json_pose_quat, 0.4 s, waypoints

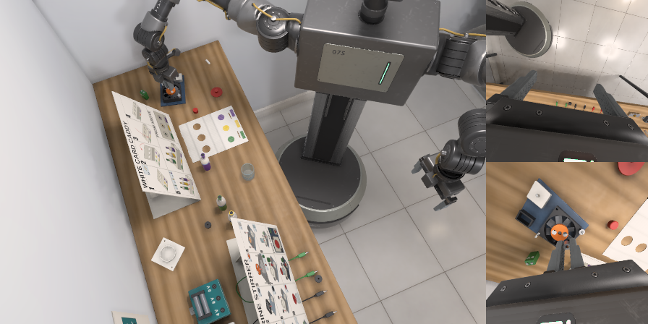R 66 -702 95, -1 1 -100, 26 97 1, 12. L 399 260 327, 0 0 -100, 83 55 0, 110. Base. Camera 872 -99 1338, -39 -16 -91, -25 97 -6
{"right": {"position": [0.066, -0.702, 0.095], "rotation": [0.004, -0.131, -0.991, -0.004], "gripper": 0.012}, "left": {"position": [0.399, 0.260, 0.327], "rotation": [0.001, -0.473, -0.881, -0.001], "gripper": 0.110}, "base": [0.000, 0.000, 0.000]}

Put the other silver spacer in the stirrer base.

{"right": {"position": [0.034, -0.760, 0.081], "rotation": [0.002, -0.204, -0.979, 0.001], "gripper": 0.000}, "base": [0.000, 0.000, 0.001]}
